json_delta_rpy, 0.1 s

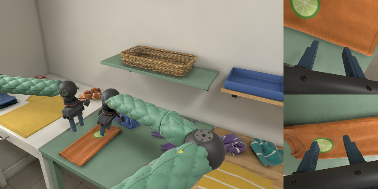R 731 34 892, 1 22 -97, -99 -12 -4, 48. L 679 174 893, 0 -18 -98, -99 -13 3, 48. Base. Camera 61 -545 1558, 77 43 -46, 50 -87 3

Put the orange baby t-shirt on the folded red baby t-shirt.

{"right": {"position": {"x": -6.7, "y": 3.2, "z": -3.2}, "rotation": {"roll": -0.2, "pitch": 0.3, "yaw": -1.8}}, "left": {"position": {"x": 7.2, "y": 1.1, "z": -2.7}, "rotation": {"roll": -0.4, "pitch": -0.3, "yaw": -1.9}}}
